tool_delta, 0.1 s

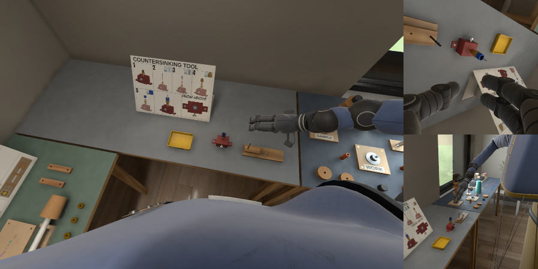R 229 707 402, -61 72 33, -78 -61 -10, 30, tips 0 -27 177, 15 26 178, -15 26 178. Camera 916, -1 89 46, 100 1 0

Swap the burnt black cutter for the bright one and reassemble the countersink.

R497525535512509511500t500500500i500500500m500500500
